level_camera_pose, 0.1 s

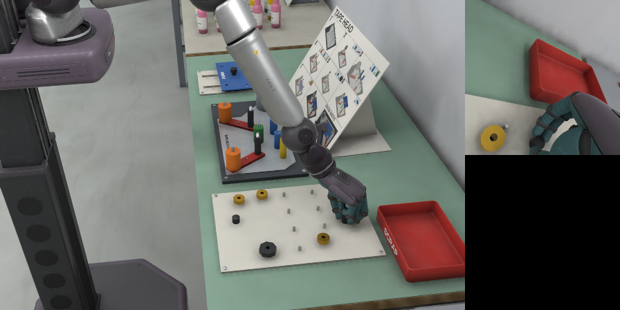R 229 828 928, 0 100 0, 94 0 -35, 11, tips 15 34 124, 23 60 125, 7 60 125, -10 40 63, -21 39 57. Base. Camera 845, -2 57 82, 100 3 0
R557707482500600500594500465011t500500500i500500500m500500500r500500500l500500500 B500500500

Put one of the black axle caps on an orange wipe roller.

R557705482500600499594500465000t500506499i499496499m500496498r500500498l500500498
